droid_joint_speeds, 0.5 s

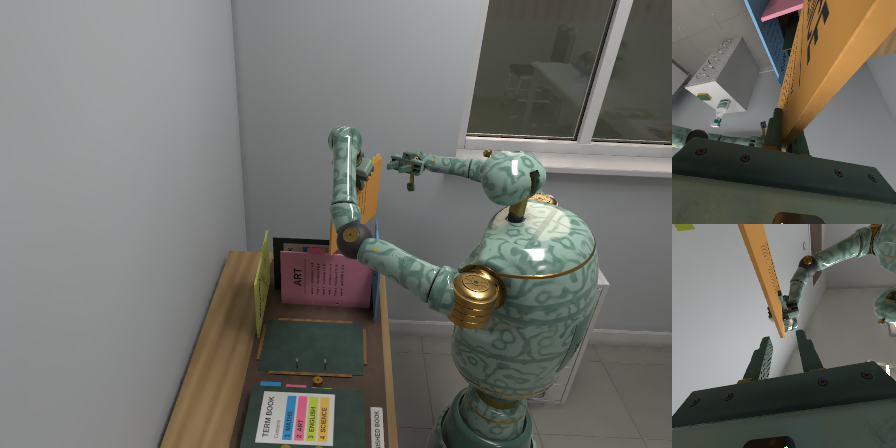R joints 90 53 -88 61 -133 -106 -63, 552 -263 420, -6 97 25, -100 -6 1, 34. L joints 101 5 -51 64 131 -123 17, 550 -33 450, 6 -50 -86, 100 8 2, 7. Torso joints 326. Base. Camera -207 1197 1193, 48 -70 -52, -82 -58 3

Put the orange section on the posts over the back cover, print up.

[0.00, 0.00, 0.00, 0.00, 0.00, 0.00, 0.00, 0.69, 0.05, -0.18, -0.03, -0.12, -0.04, 0.05, -0.01, 1.00, 0.000, 0.000, 0.000, 0.000]
